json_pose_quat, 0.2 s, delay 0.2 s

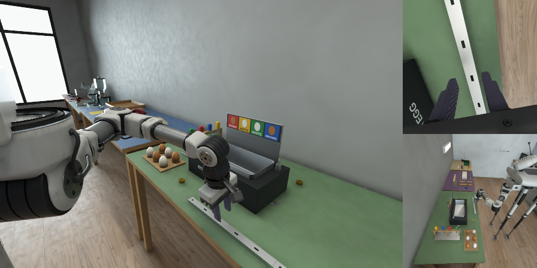R 621 -52 857, 20 1 -98, -98 -1 -20, 36. Base. Camera 271 -361 1275, 62 71 -33, 76 -65 -1
{"arm": {"position": [0.621, -0.052, 0.857], "rotation": [0.074, -0.708, 0.699, -0.071], "gripper": 0.036}, "base": [0.000, 0.000, 0.000]}

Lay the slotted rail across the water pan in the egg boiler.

{"arm": {"position": [0.629, -0.049, 0.819]}}
